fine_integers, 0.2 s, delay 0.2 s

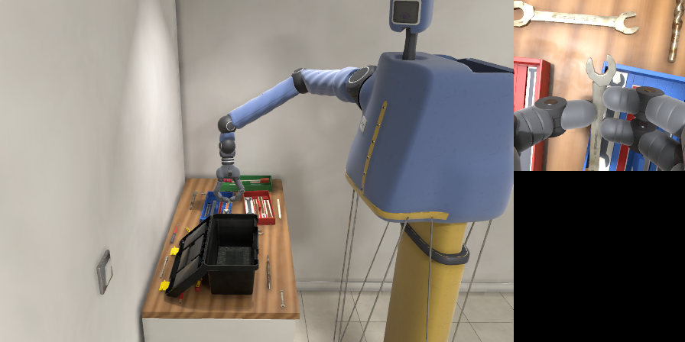R 559 -577 104, 0 31 -95, 100 -3 -1, 4, tips 0 -15 159, 15 12 160, -15 12 161. Base. Camera 718 1294 1061, -14 -91 -39, -99 15 1
55878,-57748,10448,-20854,-20138,-3260,411,0,-1479,15893,1517,1209,15995,-1517,1155,16051,0,0,0

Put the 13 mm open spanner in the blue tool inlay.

57818,-58825,8515,-22129,-18732,-3905,24,0,-1060,15593,1517,911,15814,-1517,771,15833,2,0,2
